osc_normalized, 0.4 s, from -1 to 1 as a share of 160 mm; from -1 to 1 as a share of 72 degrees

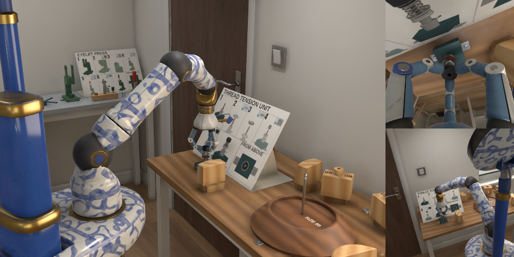R 599 0 87, 0 1 -100, -97 -24 0, 21, tips 0 -19 132, 15 9 132, -16 10 132. Base. Camera -723 -926 719, 76 57 -32, 60 -80 0

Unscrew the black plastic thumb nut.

[0.000, 0.002, 0.005, 0.000, 0.000, -0.015, 0.68, 0.000, -0.026, 0.010, 0.031, 0.020, 0.019, -0.046, 0.010, 0.019, 0.000, 0.000, 0.000]
